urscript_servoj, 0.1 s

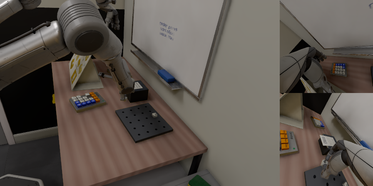R joints 118 48 -146 99 4 -1 127, 701 -135 847, 3 0 -100, 83 56 2, 5, tips 17 36 123, 19 66 124, 7 48 72, -10 45 64. L joints 116 41 -96 47 -91 81 -122, 800 161 1113, 0 0 -100, -87 -49 0, 104, tips 9 10 133, 25 -112 135, 6 -113 135, -11 -113 131. Torso joints 568. Base. Camera 214 -817 1379, 56 65 -51, 79 -61 8
servoj([2.0528, 0.8424, -2.5449, 1.7259, 0.0710, -0.0144, 2.2188]) # right
rq_move(242) # right
set_thumb([0.017, 0.036, 0.123]) # right
set_index([0.019, 0.066, 0.124]) # right
set_middle([0.007, 0.048, 0.072]) # right
set_ring([-0.010, 0.045, 0.064]) # right
servoj([2.0215, 0.7146, -1.6718, 0.8189, -1.5896, 1.4218, -2.1377]) # left
rq_move(0) # left
set_thumb([0.009, 0.010, 0.133]) # left
set_index([0.025, -0.112, 0.135]) # left
set_middle([0.006, -0.113, 0.135]) # left
set_ring([-0.011, -0.113, 0.131]) # left
set_torso([0.568])
set_base([0.000, 0.000, 0.0000])

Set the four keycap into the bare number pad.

servoj([2.0890, 0.8210, -2.5323, 1.8710, 0.3700, -0.1869, 2.0256]) # right
rq_move(255) # right
set_thumb([0.018, 0.040, 0.121]) # right
set_index([0.019, 0.062, 0.122]) # right
set_ring([-0.010, 0.044, 0.065]) # right
servoj([2.0214, 0.7152, -1.6719, 0.8202, -1.5902, 1.4211, -2.1367]) # left
